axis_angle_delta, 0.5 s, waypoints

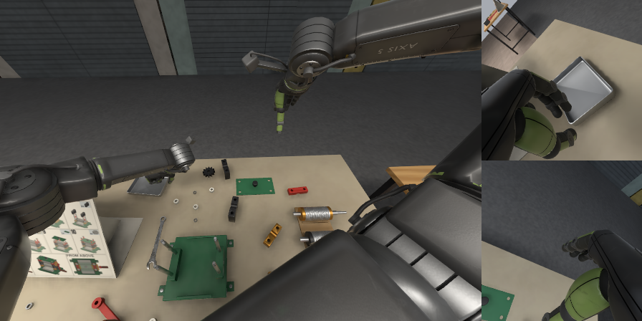R 413 -337 1152, 1 0 -100, 82 -57 0, 96, tips 15 -12 123, 21 106 124, 4 106 125, -13 107 122, -28 104 102. L 567 48 899, 9 11 -99, -66 -74 -14, 22, tips 15 -28 124, 24 -66 125, 6 -65 125, -10 -40 66, -21 -39 59. Base. Head -28 47. Camera 94 -40 1417, 60 -32 -73, -47 -88 0

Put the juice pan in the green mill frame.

right position: 0.0 0.0 0.0; rotation: -0.54 0.82 0.19 0.1; thumb: 0.0 0.0 0.0; index: 0.0 0.0 0.0
left position: 3.0 0.3 -3.6; rotation: 0.13 -0.20 0.97 7.5; gripper: 2.2; thumb: 0.0 -0.1 -0.1; index: 0.0 0.0 0.1; middle: 0.0 0.0 0.0; ring: -0.1 -0.1 0.0; little: 0.0 0.0 0.0
base: 0.0 0.0 -0.1
